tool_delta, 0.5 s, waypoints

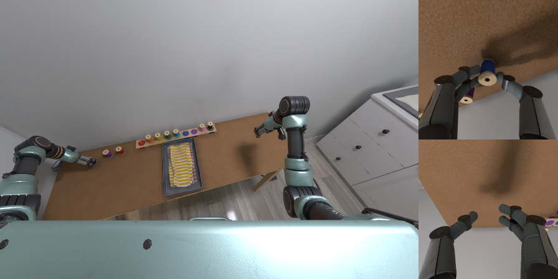R 272 562 419, -8 97 24, -96 -1 -29, 37, tips 0 -28 145, 12 27 147, -12 27 146. L -652 693 330, 10 97 23, -91 0 41, 25, tips 0 22 145, 12 -21 147, -12 -19 147. Base. Head 0 56. Camera 732, 0 83 56, 100 0 0

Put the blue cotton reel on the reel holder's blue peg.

R500500500500500500501t500500500i500500500m500500500 L498500493500500500484t500494498i500504499m500504499 B500500500
